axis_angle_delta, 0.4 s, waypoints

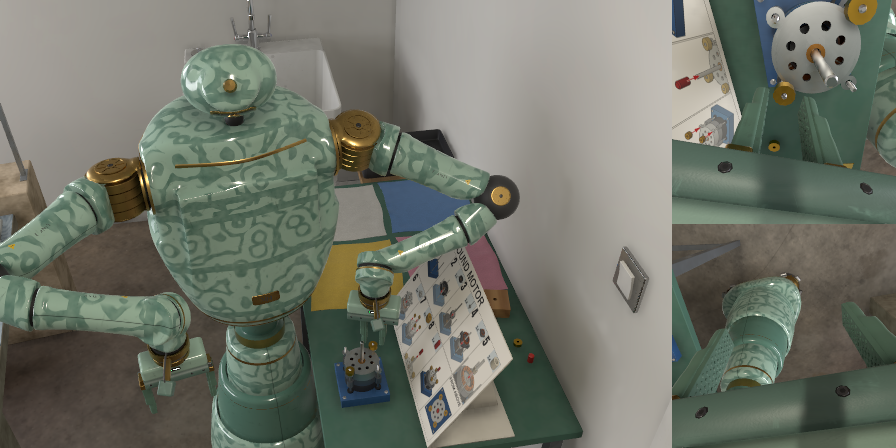R 354 -208 275, 0 1 -100, 1 -100 -1, 98. L 215 218 124, -1 -1 -100, -50 -87 1, 28. Base. Camera 1215 -180 1335, -74 23 -63, 32 95 -2

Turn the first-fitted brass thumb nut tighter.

left position: 0.0 0.0 -1.5; rotation: 0.01 0.02 1.00 6.4
base: 0.0 0.0 0.0
